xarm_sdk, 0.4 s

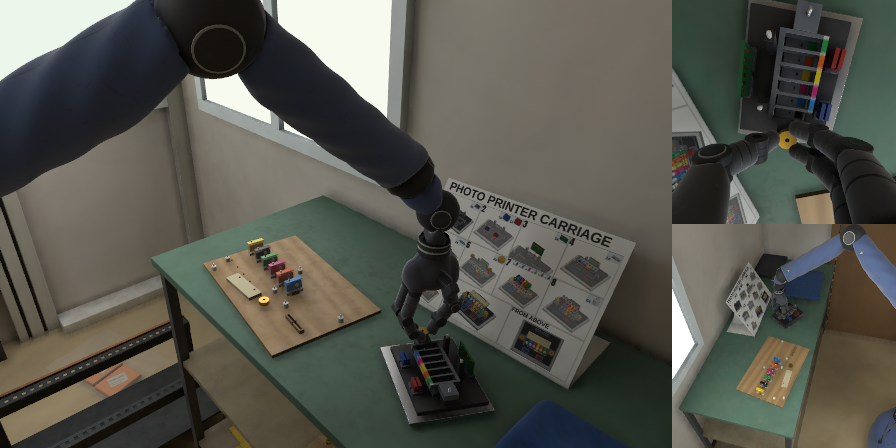R -53 -1083 71, 1 1 -100, 18 98 1, 10, tips 0 -17 175, 15 15 177, -15 17 177. Base. Camera -691 -567 736, 79 -39 -47, -45 -89 -1
arm.set_servo_cartesian([-52.8, -1083.3, 70.6, 179.6, 0.4, 169.7])
arm.set_gripper_position(58)
arm.move_thumb(0.0, -16.6, 175.2)
arm.move_index(15.2, 15.2, 176.5)
arm.move_middle(-15.2, 17.3, 177.1)
base.move(0.0, 0.0, 0.0)

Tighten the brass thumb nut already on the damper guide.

arm.set_servo_cartesian([-54.5, -1082.8, 72.1, 179.6, -0.4, 121.7])
arm.set_gripper_position(0)
arm.move_thumb(0.0, 2.7, 166.3)
arm.move_index(15.2, 3.4, 171.8)
arm.move_middle(-15.2, 2.3, 171.2)
